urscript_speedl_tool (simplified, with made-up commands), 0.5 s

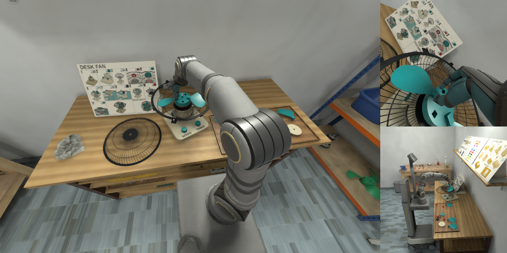R -69 397 499, -2 100 0, -40 -1 92, 9, tips 13 24 104, 13 55 105, 5 36 62. Base. Head -9 53. Camera 607, 0 79 61, 100 0 0

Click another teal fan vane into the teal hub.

speedl(in_tool([0.000, 0.000, 0.000, 0.00, 0.00, 0.00]), a=5)
rq_move(255)
set_thumb([-0.001, 0.010, 0.000])
set_index([0.001, -0.015, 0.000])
set_middle([0.000, 0.000, 0.000])
set_base([0.000, 0.000, 0.000])
set_head([0.00, 0.00])
